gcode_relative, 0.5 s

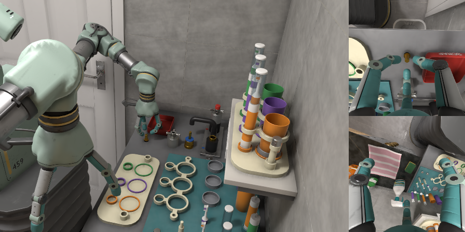R 360 -163 396, 0 0 -100, 0 100 0, 142, tips 0 -82 147, 71 41 147, -71 41 147. L 190 520 53, 0 0 -100, -67 74 0, 30, tips 0 23 147, 20 -11 147, -20 -11 147. Base. Camera 669 -507 841, -28 80 -53, 93 37 7

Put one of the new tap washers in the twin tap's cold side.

T2 G91 G1 X-0.4 Y-0.2 Z-13.7 A0.0 B0.0 C0.0 S16.7
T2 M100 (thumb) 0.0 -8.4 0.0
T2 M100 (index) -7.5 4.4 0.0
T2 M100 (middle) 6.2 3.3 0.1
